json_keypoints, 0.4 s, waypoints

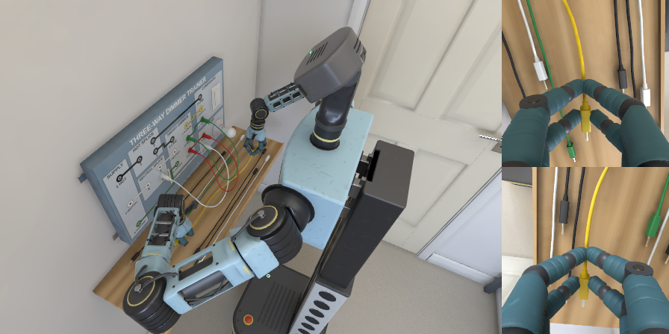R 369 -351 77, 2 5 -100, 99 16 3, 0, tips 18 -4 131, 19 7 131, -19 10 131, -19 -13 132. L 407 154 80, 6 -11 -99, -97 21 -8, 0, tips 19 3 132, 19 -7 132, -19 -11 130, -19 12 130. Base. Camera 2 545 1016, 26 -62 -74, -90 -43 5
{"right": {"points": [366.5, -356.3, 197.0, 359.0, -352.4, 76.9, 378.8, -349.3, 77.4], "thumb": [18.4, -4.2, 130.8], "index": [18.6, 6.8, 131.2], "middle": [-18.6, 9.5, 131.3], "ring": [-18.6, -12.8, 131.7]}, "left": {"points": [399.4, 166.2, 199.2, 397.1, 155.6, 79.3, 416.6, 151.5, 80.9], "thumb": [19.0, 3.4, 131.7], "index": [18.6, -7.2, 132.4], "middle": [-18.6, -10.8, 130.4], "ring": [-18.6, 11.9, 130.3]}, "base": [0.0, 0.0, 0.000]}

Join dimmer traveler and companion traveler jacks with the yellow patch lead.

{"right": {"points": [344.2, -312.8, 311.9, 340.7, -307.4, 191.7, 356.1, -294.6, 193.5], "thumb": [18.4, 7.3, 124.8], "index": [18.6, -12.6, 120.4], "middle": [-18.6, -11.8, 120.3], "ring": [-18.6, 10.4, 120.7]}, "left": {"points": [344.4, 107.0, 304.9, 350.5, 78.6, 188.0, 365.3, 66.3, 193.5], "thumb": [18.9, -11.6, 123.3], "index": [18.6, 16.4, 119.5], "middle": [-18.6, 7.2, 121.4], "ring": [-18.6, -5.8, 122.3]}}
